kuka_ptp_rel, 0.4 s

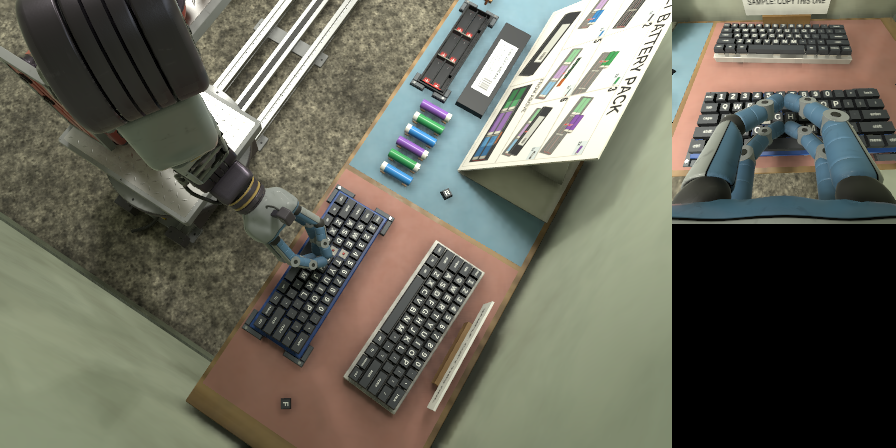R joints 31 56 140 -26 -68 80, 660 -164 61, 80 -1 -59, -1 -100 2, 0, tips 18 -6 147, 18 7 147, -18 7 147, -18 -6 147. Torso joints 546. Camera 771 -305 926, -13 23 -97, 84 54 2

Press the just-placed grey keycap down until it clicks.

PTP_REL {A1 -0.02, A2 1.34, A3 -0.65, A4 0.14, A5 -0.61, A6 -0.32}
SET_thumb({thumb_x 0.0, thumb_y 0.6, thumb_z 0.1})
SET_index({index_x 0.0, index_y -0.5, index_z 0.2})
SET_middle({middle_x 0.0, middle_y 0.0, middle_z 0.7})
SET_ring({ring_x 0.0, ring_y -0.5, ring_z 0.5})
